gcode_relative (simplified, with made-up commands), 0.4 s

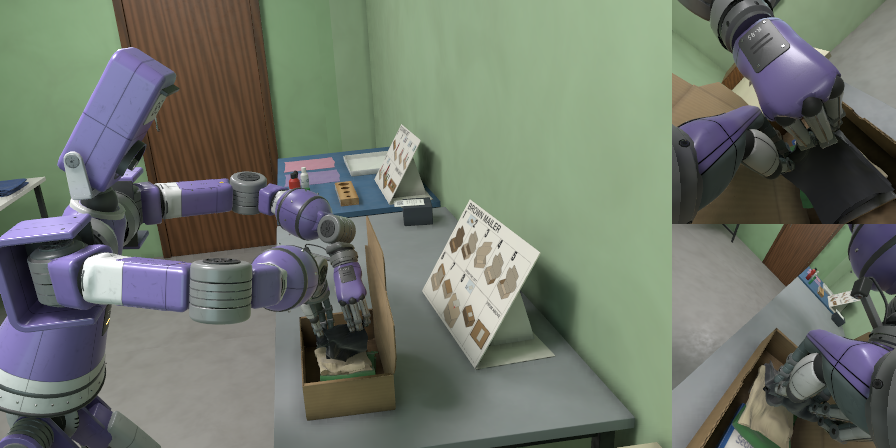R 486 22 120, 14 2 -99, 0 100 2, 0, tips 14 38 124, 21 50 125, 3 49 125, -13 47 121. L 565 23 120, 14 -1 -99, -1 100 -1, 0, tips 15 -36 125, 21 -50 126, 5 -50 125, -13 -47 122. Base. Camera 486 -1176 779, 5 94 -33, 99 -8 -9

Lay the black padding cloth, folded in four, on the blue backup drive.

T1 G91 G1 X0.4 Y-29.5 Z-23.3
T2 G91 G1 X-0.4 Y-29.0 Z-23.4
